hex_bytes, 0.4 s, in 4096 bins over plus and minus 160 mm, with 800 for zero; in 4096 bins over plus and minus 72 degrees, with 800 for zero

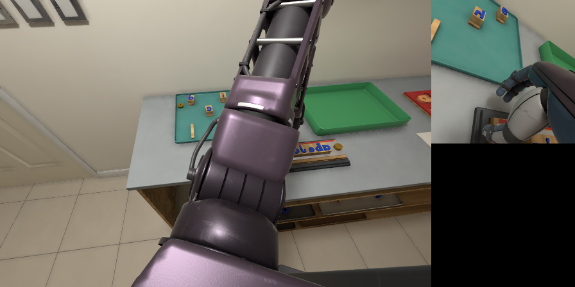R 189 506 404, -2 100 -4, 32 5 95, 41, tips 13 13 104, 20 66 106, 6 66 106, -8 34 56, -18 32 50. Base. Head -74 53. Camera 593, 0 80 60, 100 0 0

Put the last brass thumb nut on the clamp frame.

74CA6872B81D7FE7F2800800800800800800800800800800800800800800800800800800800800800
